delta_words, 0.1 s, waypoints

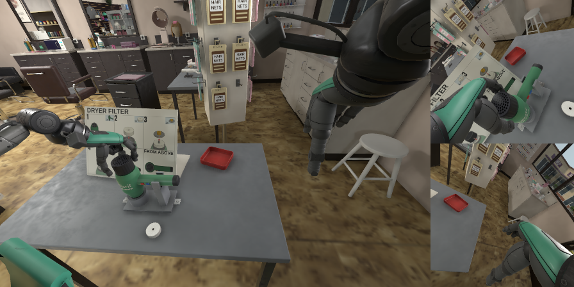R 159 186 239, 0 100 0, 37 0 93, 96, tips 15 -12 123, 21 106 124, 4 106 125, -13 107 122, -28 104 102. L -308 352 394, -1 100 -2, -56 -2 -83, 65, tips 15 -6 125, 24 -86 125, 6 -87 126, -10 -40 66, -21 -39 59. Base. Camera 542, -3 59 81, 100 5 0

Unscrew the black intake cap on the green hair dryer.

R right 0 L away 1 cw 39 tipright 1 open 1t500500500i500500500m500499500r500500500l500500499 B500500500
